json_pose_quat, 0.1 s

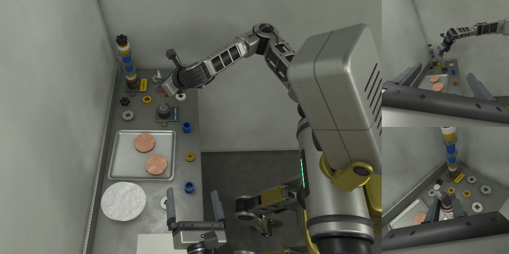R 530 -347 185, 66 -34 -67, -47 -88 -2, 26. L 368 69 265, 25 -97 -7, -89 -20 -42, 110. Base. Camera 344 304 930, 6 -54 -84, -99 -11 0
{"right": {"position": [0.530, -0.347, 0.185], "rotation": [0.090, 0.886, -0.223, 0.397], "gripper": 0.026}, "left": {"position": [0.368, 0.069, 0.265], "rotation": [0.293, 0.468, -0.561, 0.616], "gripper": 0.110}, "base": [0.000, 0.000, 0.000]}

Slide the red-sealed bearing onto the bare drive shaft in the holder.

{"right": {"position": [0.529, -0.349, 0.135], "rotation": [0.090, 0.896, -0.223, 0.372]}, "left": {"position": [0.370, 0.068, 0.265], "rotation": [0.294, 0.469, -0.561, 0.615]}}
